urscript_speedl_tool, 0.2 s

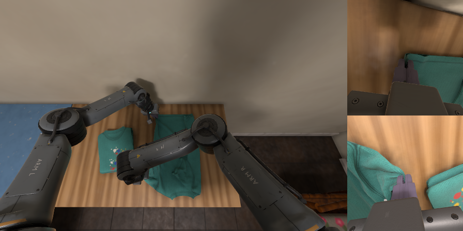R -169 759 10, -9 100 0, -100 -9 0, 3. L -113 784 349, 21 98 3, 98 -21 0, 4. Base. Head 0 66. Camera 816, 0 91 41, 100 0 0

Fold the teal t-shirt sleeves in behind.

speedl(in_tool([0.000, -0.048, -0.080, 0.10, 0.04, 0.00]), a=5) # right
rq_move(254) # right
speedl(in_tool([0.002, 0.041, -0.028, 0.14, 0.04, 0.02]), a=5) # left
rq_move(255) # left
set_base([0.000, 0.000, 0.00])
set_head([0.00, 0.00])
